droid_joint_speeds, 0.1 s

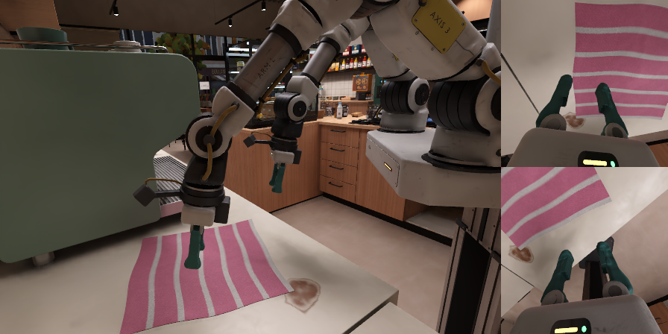R joints -39 32 -2 109 -5 28 26, 414 77 134, 19 7 -98, 27 -96 -2, 36. L joints 21 42 0 95 0 32 -6, 515 357 115, 19 8 -98, 27 -96 -2, 36. Torso joints 813. Camera 334 705 364, 22 -94 -28, -98 -21 -5

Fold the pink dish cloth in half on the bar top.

[-0.20, 0.37, -0.08, -0.10, -0.20, -0.53, -0.01, 0.50, -0.55, 0.63, -0.30, -0.74, 0.07, -0.15, 0.82, 0.50, 0.000]
